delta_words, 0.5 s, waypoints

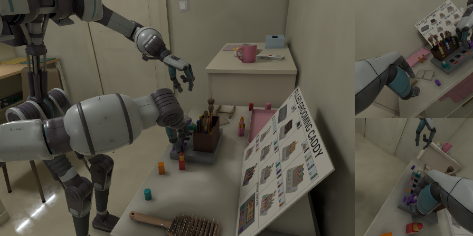R -24 473 752, 4 100 9, 35 -10 93, 10, tips 21 37 153, 24 78 154, 9 56 78. L 10 374 1094, 20 97 -11, -86 23 46, 18, tips 21 -31 153, 23 -84 154, 9 -54 93. Base. Camera 528, -3 44 90, 100 7 0

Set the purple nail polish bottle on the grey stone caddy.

R right 0 open 2t500499500i500501500m500500500 L near 1 tipaway 0 open 1t500501500i499500500m500500500 B500500500
